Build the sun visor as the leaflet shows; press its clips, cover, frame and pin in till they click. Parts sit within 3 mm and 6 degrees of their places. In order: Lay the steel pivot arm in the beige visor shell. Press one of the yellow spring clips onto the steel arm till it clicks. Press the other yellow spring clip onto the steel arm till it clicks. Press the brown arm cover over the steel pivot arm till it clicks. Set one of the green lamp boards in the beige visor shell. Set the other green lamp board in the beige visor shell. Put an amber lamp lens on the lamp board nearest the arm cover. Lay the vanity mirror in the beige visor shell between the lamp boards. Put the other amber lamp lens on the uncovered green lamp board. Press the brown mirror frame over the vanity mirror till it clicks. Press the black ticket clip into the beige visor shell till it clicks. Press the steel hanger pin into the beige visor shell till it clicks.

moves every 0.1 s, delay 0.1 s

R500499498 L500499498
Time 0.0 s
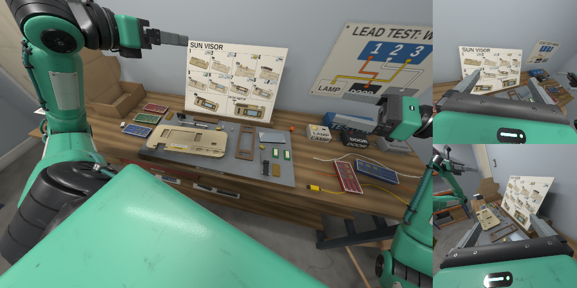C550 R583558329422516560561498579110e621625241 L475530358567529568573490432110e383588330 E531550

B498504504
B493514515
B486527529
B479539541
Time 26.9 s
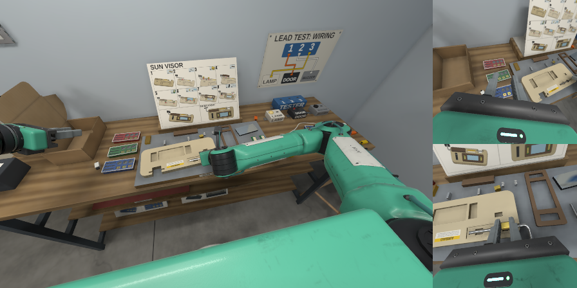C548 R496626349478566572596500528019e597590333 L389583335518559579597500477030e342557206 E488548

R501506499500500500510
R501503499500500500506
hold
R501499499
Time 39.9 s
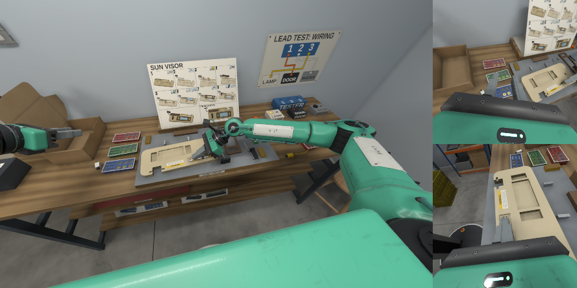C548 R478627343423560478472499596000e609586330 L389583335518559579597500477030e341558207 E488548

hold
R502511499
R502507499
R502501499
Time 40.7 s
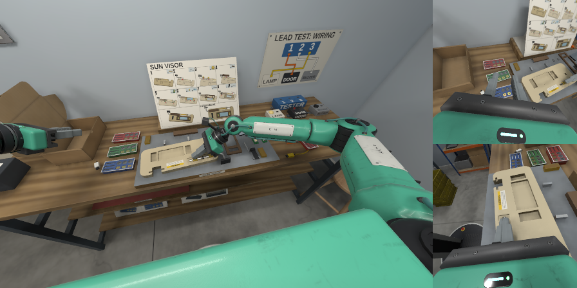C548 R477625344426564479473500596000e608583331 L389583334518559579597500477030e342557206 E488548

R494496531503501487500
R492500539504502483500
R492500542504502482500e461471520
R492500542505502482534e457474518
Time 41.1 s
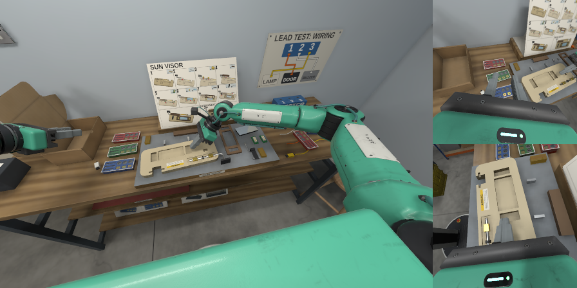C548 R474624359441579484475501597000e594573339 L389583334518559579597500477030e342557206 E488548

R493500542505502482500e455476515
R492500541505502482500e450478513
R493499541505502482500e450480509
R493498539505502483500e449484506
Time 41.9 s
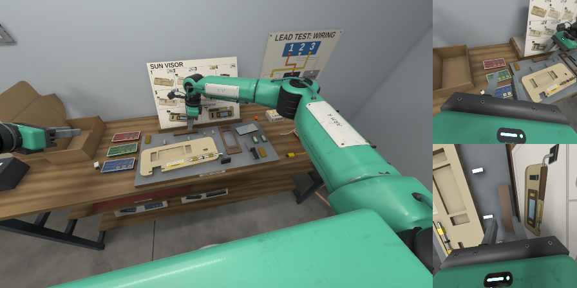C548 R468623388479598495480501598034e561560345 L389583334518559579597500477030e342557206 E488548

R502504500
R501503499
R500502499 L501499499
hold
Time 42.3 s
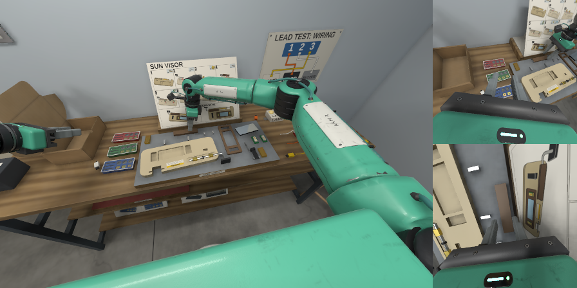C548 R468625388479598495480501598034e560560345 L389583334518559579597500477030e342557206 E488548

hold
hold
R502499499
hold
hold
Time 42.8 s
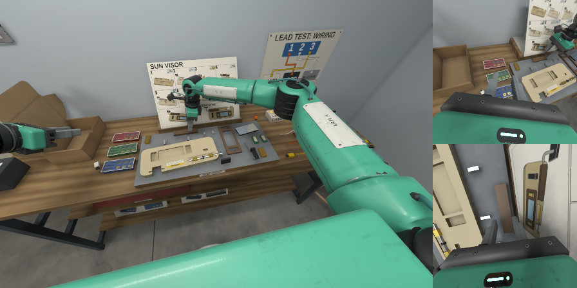C548 R468625388479598495480501598034e560560345 L389583334518559579597500477030e342557206 E488548

hold
R492503497501499501500
R484507496
R486512496
R492514498501500500500
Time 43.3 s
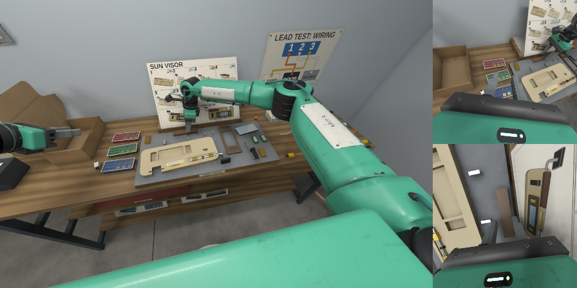C548 R464627387479598496479500598034e556562344 L389583334518559579597500477030e342557206 E488548

R498511499
R501504500
hold
R501500499
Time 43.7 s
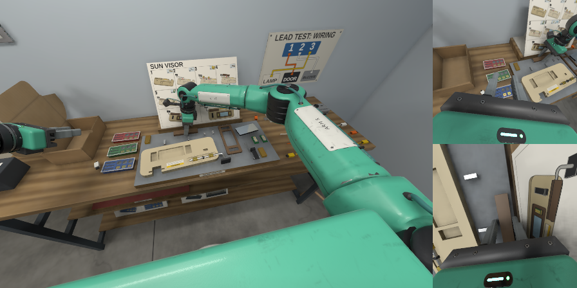C548 R462632387479598496479499598034e555564344 L389583334518559579597500477030e342557206 E488548

R501500499500500500466
R501499499
hold
hold
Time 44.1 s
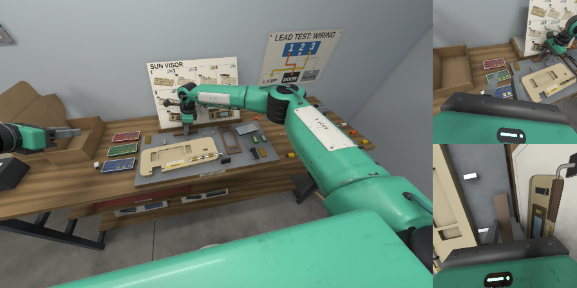C548 R462632387479598496479499598027e555564344 L389583334518559579597500477030e342557206 E488548

R501496499
R501492499
R502488499
R502486499
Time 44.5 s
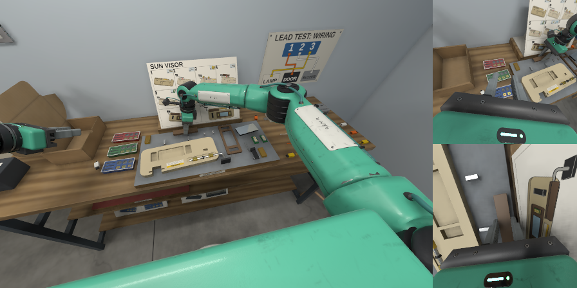C548 R463629387479598496479499598027e555563344 L389583334518559579597500477030e342557206 E488548

R505485492
R511485481500499500500
R518487470
R525492460499498500500
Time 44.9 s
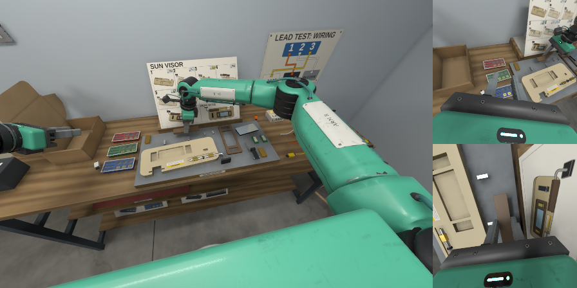C548 R467623380479598497479499598027e563558345 L389583334519559579597500477030e342557206 E488548

R528497452499497500500
R529498450499497500500
R528498450499498500500
R528498451499498500500e530494495
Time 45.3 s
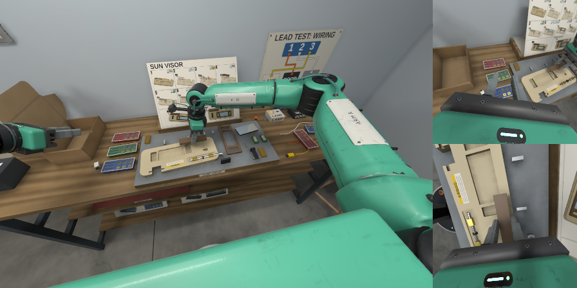C548 R478623360479598496475499597027e580556343 L389583334519559579597500477030e342557206 E488548

R526498456499497499500e526493495 Le500498503
R520499466e518496496
R513502477 Le500503503
R506501490499499500500
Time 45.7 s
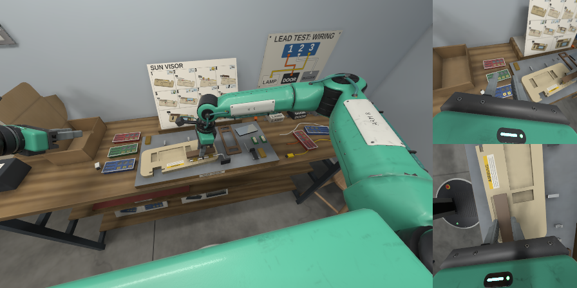C548 R486624346480598495473499596027e589556342 L389584334518559579597501477030e342558206 E488548

R503505497
R501502500
R501503499
hold
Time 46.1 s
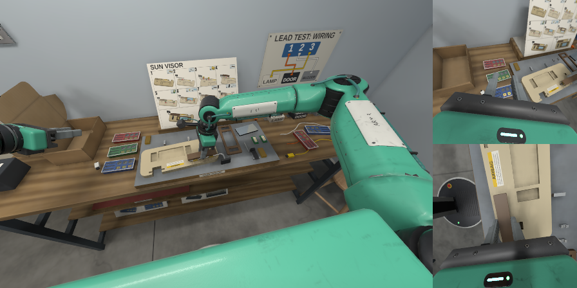C548 R487625345480598494472500596027e589556341 L389583334518559579597500477030e342557206 E488548

hold
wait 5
R500502498501501501500e500499500
R500504498e500500500
R500505498e499502500 Le500498503
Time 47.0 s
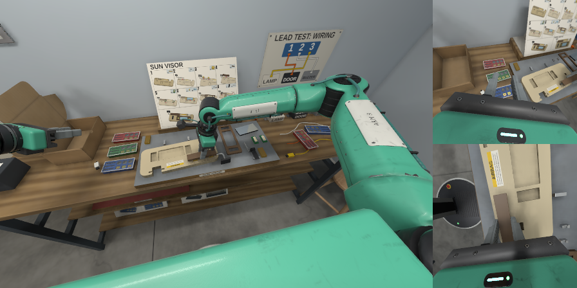C548 R486625345479598495473499596027e589555341 L389582334518559579597500477030e342557206 E488548

R501504499
R501506499
R501508499
R501508499
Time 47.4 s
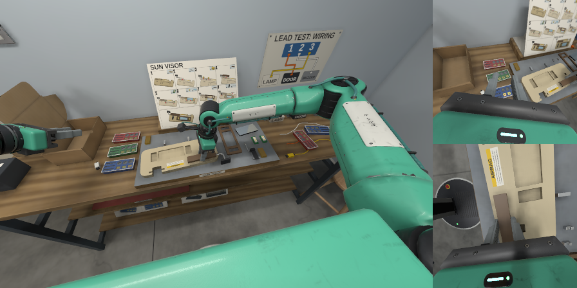C548 R486629344479598495473500596027e589558342 L389583334518559579597500477030e342557206 E488548

R501509499
R501513499
R501516499
R501516499
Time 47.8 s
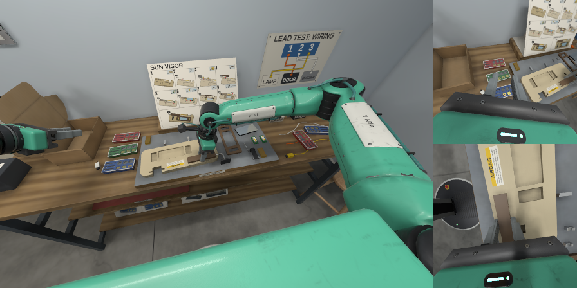C548 R486629345479598495473499596027e588558342 L389583335518559579597501477030e341558207 E488548

hold
hold
hold
R501509499
R501502499499500499511
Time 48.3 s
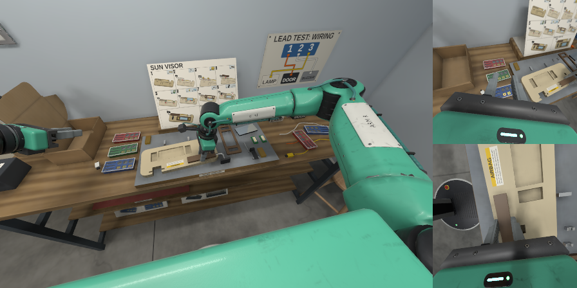C548 R486629345478597495473499596027e589559342 L388583335518559579597500477030e341558207 E488548

R501500499
R501499499500500500500
hold
hold
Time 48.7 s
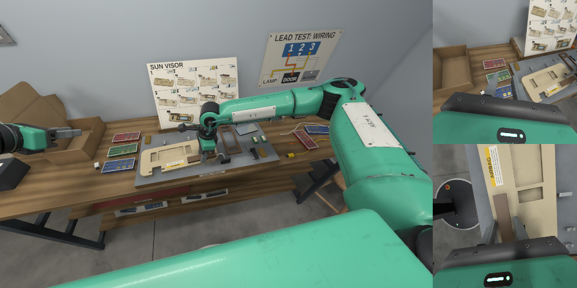C548 R486629344479598495473499596038e589558341 L389583334518559579597500477030e342557206 E488548

R501495499
R502490500
R508488503500500502500
R518490506499500504500
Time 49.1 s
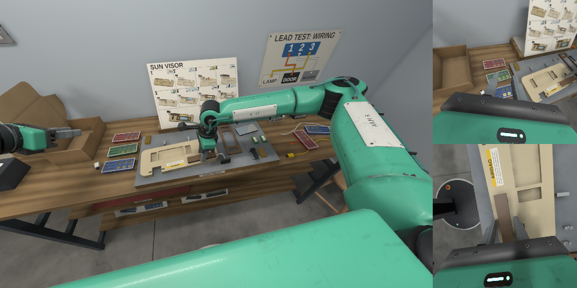C548 R487626345478597495473499596038e592557341 L389583334519559579597500477030e342557206 E488548

R531494511498501506500
R542497516498501509500
R546499518497501510500e551509476
R547500518497501510508e549508473
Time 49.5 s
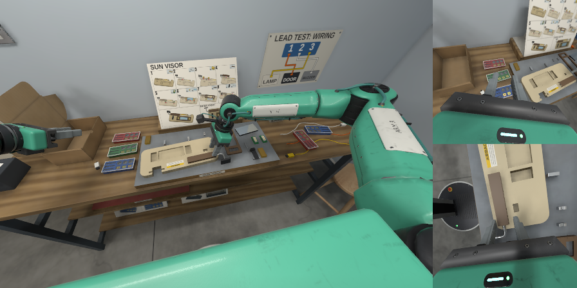C548 R503625352466594492474499597038e611560333 L389583334518559579597500477030e341557206 E488548

R547499519497501511500e545510471
R547499519497501511500e543510469
R547499519497502510500
R547499519497502510500
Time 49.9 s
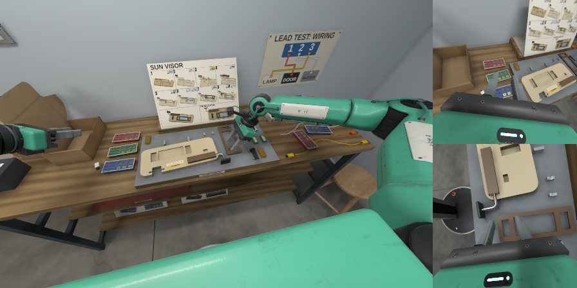C548 R523624360452587489476499597046e629564320 L389583334518559579597500477030e341558206 E488548

R547499519497501510500
R547499519498501510500
R547498519498501510500
R547498519497501511500
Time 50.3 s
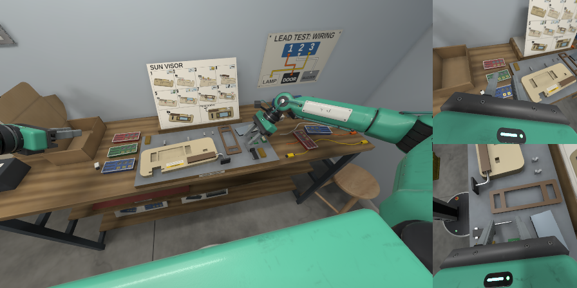C548 R543624369439578487478499598046e639567309 L389583334518559579597500477030e341558206 E488548

R547498518497501511500
R544498517497501509500
R537498515498501508500e504502494
R526499510499501506500e501501499
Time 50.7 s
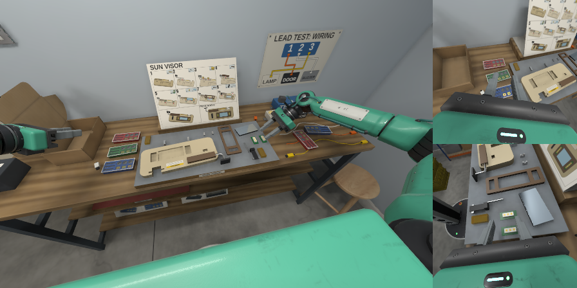C548 R561623377428568485479500598046e643569303 L389583334518559579597501477030e341557206 E488548

R514501505e500501500
R504503501
R500503500
R499503499
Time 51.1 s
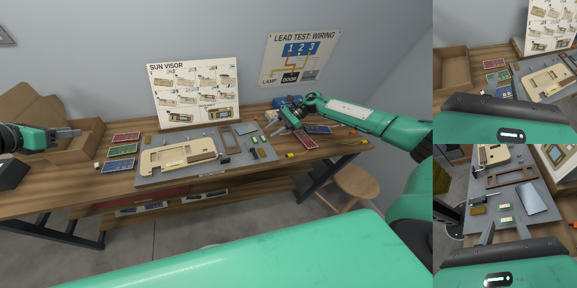C548 R565624378427566485480500598046e643569303 L389583334518559579597501477030e341557206 E488548

hold
R500501499
R500500499
hold
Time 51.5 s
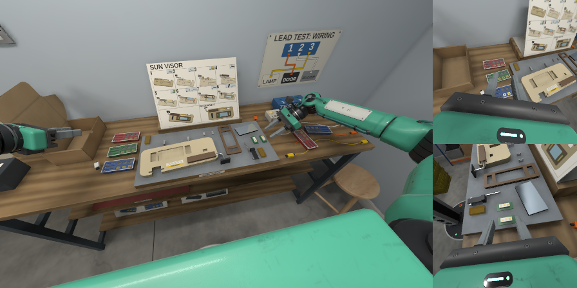C548 R565625378427566485480500598046e643570303 L389583334518559579597501477030e341557206 E488548

hold
hold
R492503498
R485508497
R486512497500500501500
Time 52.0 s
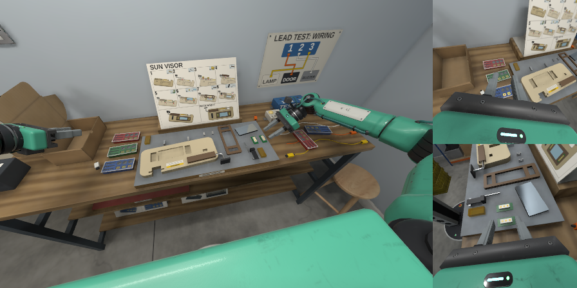C548 R562627378427566485480500598046e642571304 L389583334518559579597501477030e341557206 E488548

R492513498
R496509498
R498504499501500500500
R500501499
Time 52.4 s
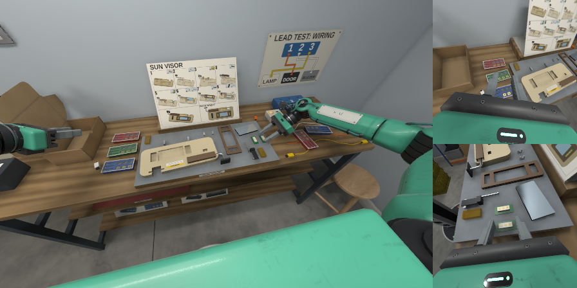C548 R559631378426566485480500598046e642572305 L389583334518559579597501477030e341557206 E488548

R500500499
hold
R500499499500500500460
R501499499500500500460
R501499499500500500460
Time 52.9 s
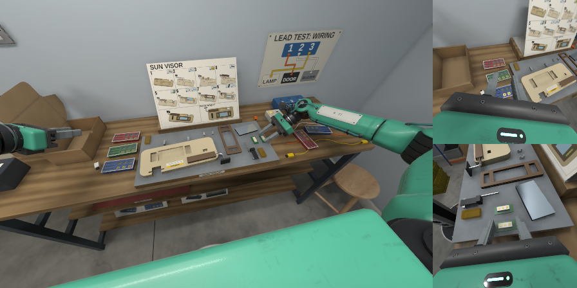C548 R559631377426566485480499598032e642572305 L389583334518559579597501477030e341557206 E488548

hold
hold
R500495499
R500490499
R499487499
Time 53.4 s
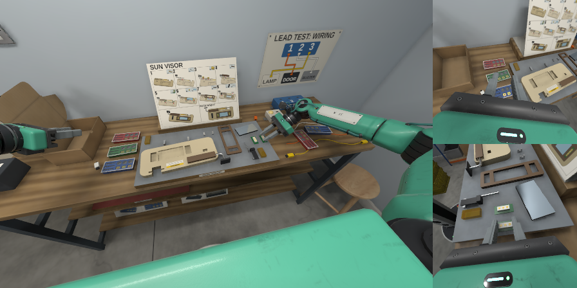C548 R560630377426566485480499598031e642572305 L389583334518559579597501477030e341557206 E488548

R497486498
R489485497
R478484495
R463489491500499500500e491497512
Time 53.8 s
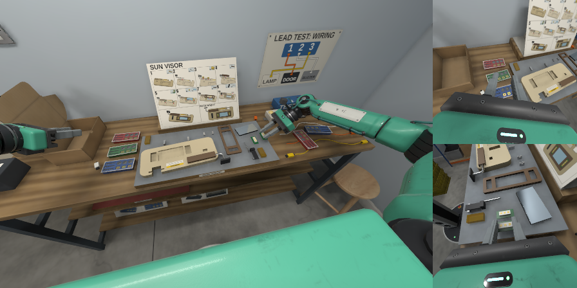C548 R558625377426566485480500598031e642571305 L389583334518559579597501477030e341557206 E488548

R452496488e488499515
R447499487500499500500e484501519
R447499486500498500500
R448498487
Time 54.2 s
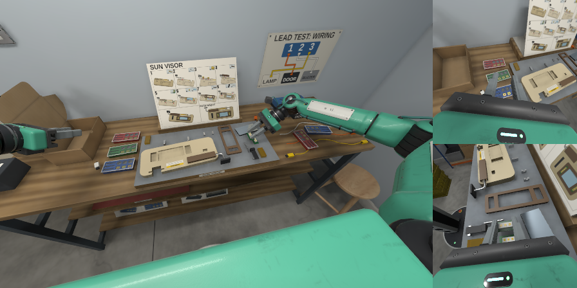C548 R536623372427566484478500598031e636570313 L389583334518559579597500477030e341557206 E488548

R448499487500499500500
R448499486500499500500
R448499486e471502524
R448499487500499500500e469501524
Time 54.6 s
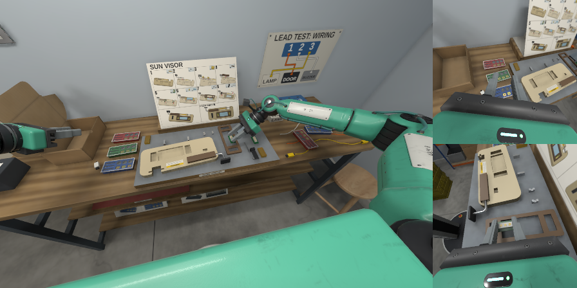C548 R513622367427566482476500597031e625572322 L389583334518559579597501477030e341557206 E488548

R448499487e465500525
R448499487500499501500e465500523
R449499487500498501500
R449499487
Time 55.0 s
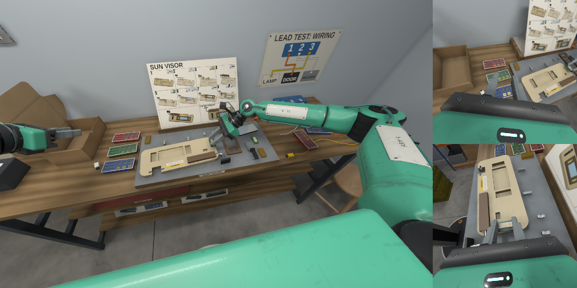C548 R490623361427566480474501597031e610572332 L389583334518559579597500477030e342557206 E488548

R450499487
R459499489500499500500
R472500492
R487502496
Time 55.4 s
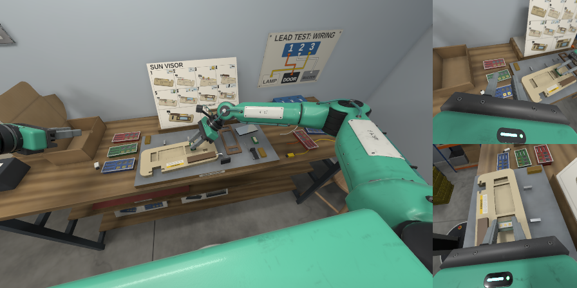C548 R471623356428566478472501596031e597572338 L389583334518559579597500477030e342557206 E488548

R497504498
R501504499
R501502499
R501501500
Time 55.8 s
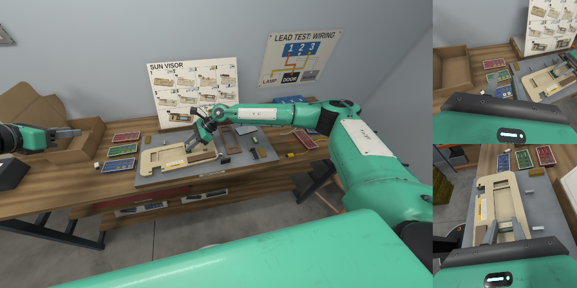C548 R468625356428566479472501596031e595573338 L389583334518559579597500477030e342557206 E488548

hold
hold
hold
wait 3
R502501499501500500500
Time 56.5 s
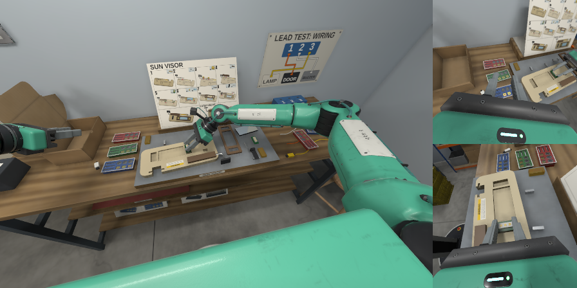C548 R468625356428566479472501596031e595573338 L389583334518559579597500477030e342557206 E488548

R502502499502500501500
R502503499
R501504499
R501504499
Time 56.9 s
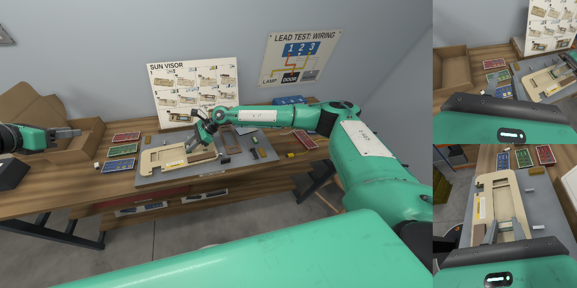C548 R469626356427566480472499596031e596574338 L389583334518559579597500477030e342557206 E488548

R501503499
hold
hold
hold
R501499499500500500511
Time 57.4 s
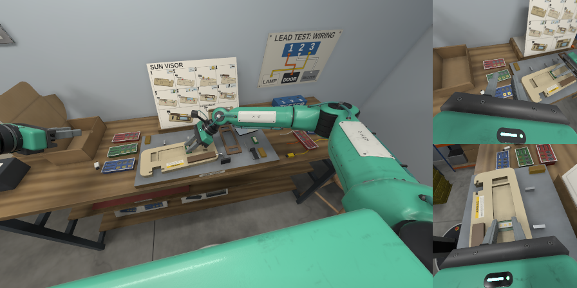C548 R469628356427566480472499596031e596575338 L389583334518559579597500477030e342557206 E488548

hold
hold
hold
R501497499
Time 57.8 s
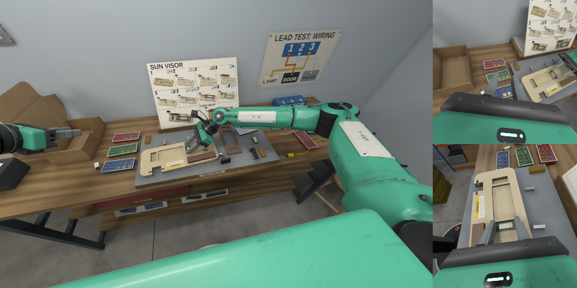C548 R469628356427566480472499596042e595575338 L389583334518559579597500477030e342557206 E488548

R501494499
R505491500
R511490502
R524492505e518495494
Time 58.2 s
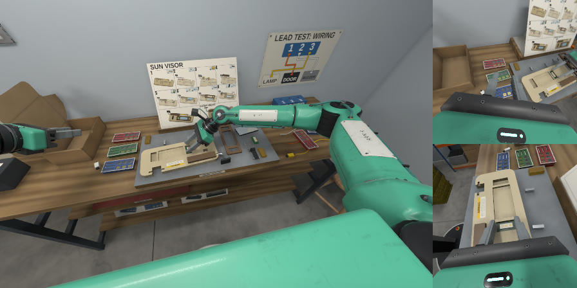C548 R471625356427566480472499596042e598573338 L389583334518559579597500477030e342557206 E488548

R538495508500501500500
R549497510
R551499510499501500500
R551499511499502500504
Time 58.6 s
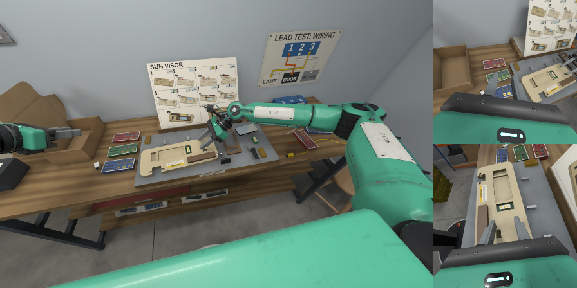C548 R489623361427566481474499597042e612573331 L389583334519559579597500477030e342557206 E488548

R551499511
R552499511500501500500e531497479
R552499511500501499500e529495479
R551499511500501499500e525497480
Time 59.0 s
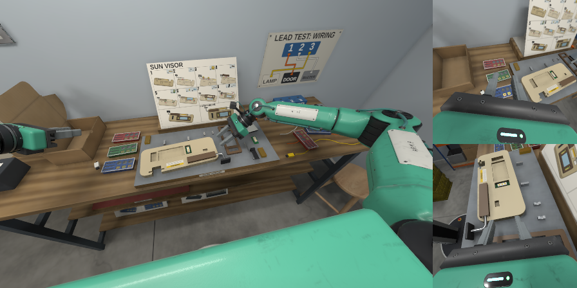C548 R511623366427566482476500597046e626572322 L389583334518559579597500477030e341557206 E488548

R552499511500501500500e523498480
R552499511500501500500
R552499510500501500500
R551499511499502499500
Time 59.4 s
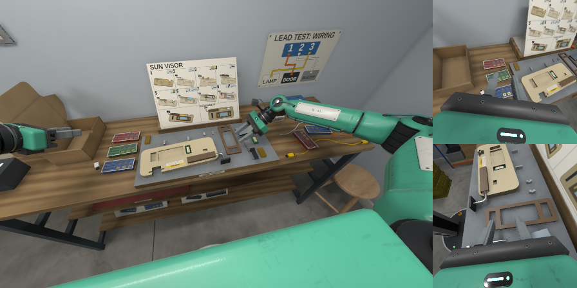C548 R533623371427566484478500598046e636571312 L389583334518559579597500477030e341557206 E488548

R550499511
R545500509500501500500
R535499506
R522500504
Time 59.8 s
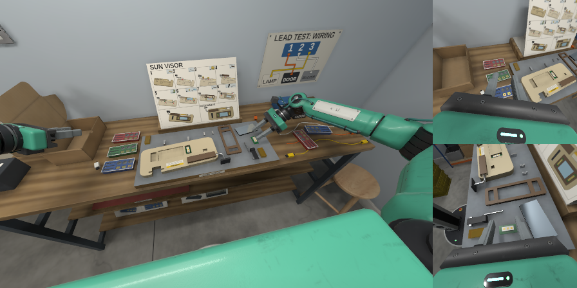C548 R552623375426566485480500598046e641570306 L389583334518559579597501477030e341557206 E488548

R509502502
R501504500
R499504499
hold
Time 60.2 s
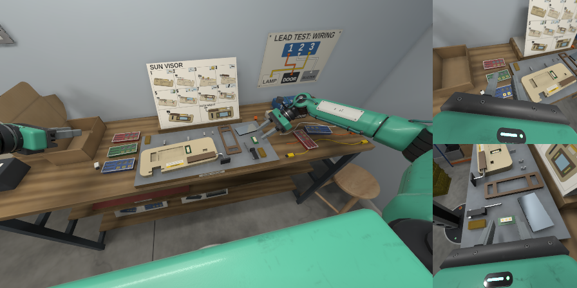C548 R554625376427566485480500598046e642571306 L389583334518559579597500477030e341557206 E488548

Re499496502
R500500499
hold
hold
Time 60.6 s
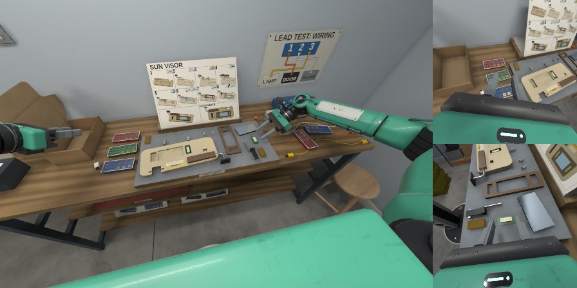C548 R554625376427566485480500598046e641570306 L389583334518559579597501477030e341557206 E488548

hold
R493503498
R485507497501501500500
R486511497
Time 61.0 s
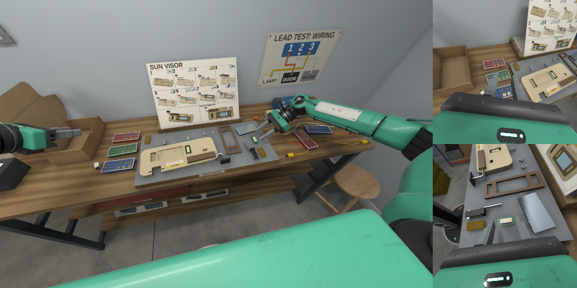C548 R551627376427566485480500598046e640571307 L389583334518559579597501477030e341557206 E488548

R491512498
R496509499
R499505499
hold
